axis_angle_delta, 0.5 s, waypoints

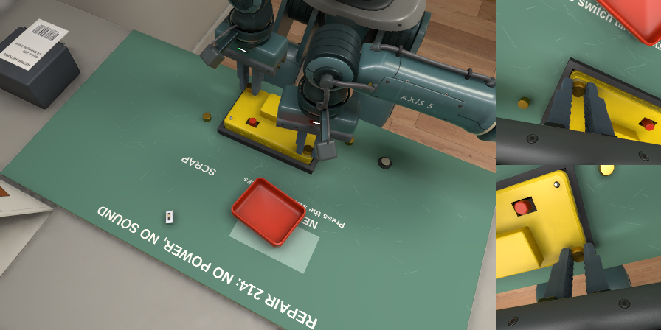R 333 -78 59, 1 0 -100, -6 -100 0, 14. L 408 70 60, 0 0 -100, 21 -98 0, 15. Base. Camera 756 134 617, -43 -22 -88, -46 89 0

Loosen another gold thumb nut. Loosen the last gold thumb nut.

right position: 0.0 0.0 0.0; rotation: -0.01 0.00 1.00 67.8; gripper: 0.0
left position: 0.0 0.0 0.0; rotation: 0.00 0.00 1.00 67.7; gripper: 0.0
base: 0.0 0.0 0.0
